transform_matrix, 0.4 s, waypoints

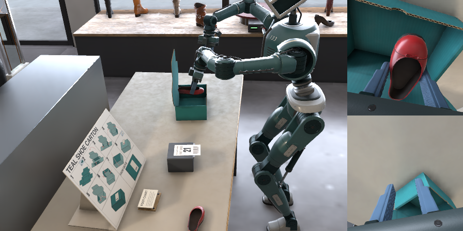R 442 -260 194, 11 22 -97, -87 49 1, 35. L 516 24 135, 33 3 -94, -4 100 2, 51. Base. Camera 394 1808 1060, 11 -85 -52, -99 -9 -7
right matrix: -0.481 -0.870 0.112 0.442 -0.841 0.494 0.220 -0.260 -0.246 0.012 -0.969 0.194; gripper: 0.035
left matrix: -0.942 -0.039 0.334 0.516 -0.030 0.999 0.033 0.024 -0.335 0.021 -0.942 0.135; gripper: 0.051
base: 0.000 0.000 0.000

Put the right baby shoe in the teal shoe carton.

right matrix: -0.481 -0.870 0.111 0.441 -0.841 0.493 0.220 -0.260 -0.246 0.012 -0.969 0.193
left matrix: -0.940 -0.014 0.340 0.522 -0.009 1.000 0.015 -0.042 -0.341 0.011 -0.940 0.132; gripper: 0.046
